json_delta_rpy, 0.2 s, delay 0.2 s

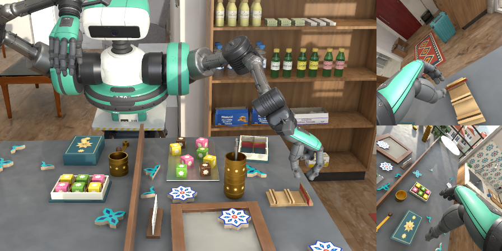R 424 -81 298, 0 0 -100, 100 0 0, 96, tips 15 -12 123, 21 106 124, 4 106 125, -13 107 122, -28 104 102. L 620 546 64, 0 0 -100, 11 -99 0, 18, tips 15 -30 124, 24 -63 126, 6 -63 125, -10 -40 66, -21 -39 59. Base. Camera 1572 256 602, -92 -1 -39, -1 100 0

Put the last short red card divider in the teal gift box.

{"left": {"position": {"x": -0.4, "y": -0.2, "z": -1.2}}}
